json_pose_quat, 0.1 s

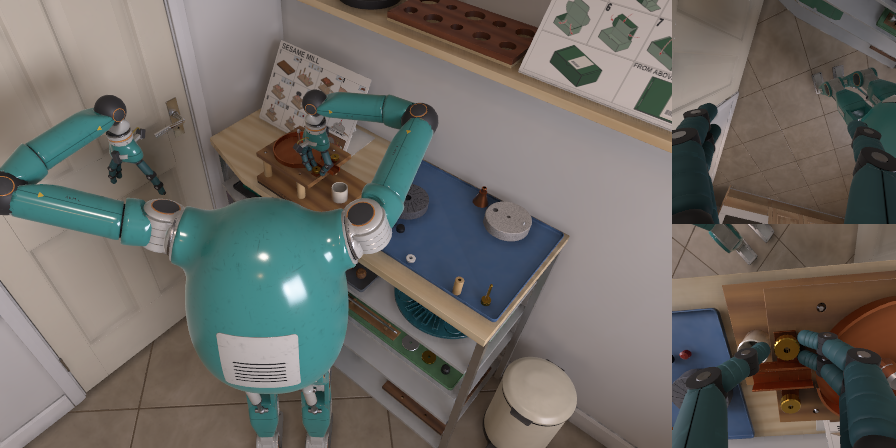R 431 -98 147, 0 1 -100, 67 74 0, 28, tips 0 -23 145, 12 22 146, -12 22 146. L 251 378 239, 0 -1 -100, -35 -94 1, 126, tips 0 75 145, 12 -74 147, -12 -74 147. Base. Camera -796 -186 1198, 69 2 -73, 2 -100 0
{"right": {"position": [0.431, -0.098, 0.147], "rotation": [0.000, -0.359, -0.933, -0.003], "gripper": 0.028, "thumb": [0.000, -0.023, 0.145], "index": [0.012, 0.022, 0.146], "middle": [-0.012, 0.022, 0.146]}, "left": {"position": [0.251, 0.378, 0.239], "rotation": [0.003, 0.984, -0.177, 0.001], "gripper": 0.126, "thumb": [0.000, 0.075, 0.145], "index": [0.012, -0.074, 0.147], "middle": [-0.012, -0.074, 0.147]}, "base": [0.000, 0.000, 0.000]}

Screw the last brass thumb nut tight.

{"right": {"gripper": 0.020, "thumb": [0.000, -0.019, 0.145], "index": [0.012, 0.018, 0.146], "middle": [-0.012, 0.018, 0.146]}}
